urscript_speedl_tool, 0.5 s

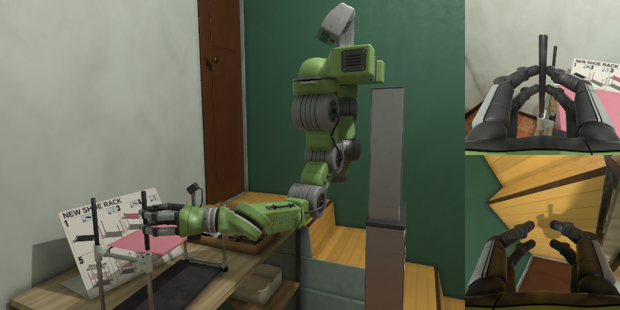R 429 428 1896, 0 86 50, -70 36 -62, 24, tips 18 -20 146, 18 20 146, -18 20 146, -18 -21 147. L -219 262 812, -98 0 18, 18 0 98, 7, tips 19 11 146, 18 -12 146, -18 -11 147, -18 11 147. Base. Camera 1373, 0 14 99, 100 3 0

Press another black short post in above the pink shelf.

speedl(in_tool([0.000, 0.000, 0.000, 0.00, 0.00, 0.00]), a=5) # right
rq_move(207) # right
set_thumb([0.000, 0.000, 0.000]) # right
set_index([0.000, 0.000, 0.000]) # right
set_middle([0.000, 0.000, 0.000]) # right
set_ring([0.000, 0.000, 0.000]) # right
speedl(in_tool([-0.030, 0.000, 0.000, 0.00, 0.00, 0.00]), a=5) # left
rq_move(255) # left
set_thumb([0.000, 0.000, 0.000]) # left
set_index([0.000, 0.000, 0.000]) # left
set_middle([0.000, 0.000, 0.000]) # left
set_ring([0.000, 0.000, 0.000]) # left
set_base([0.000, 0.000, 0.000])
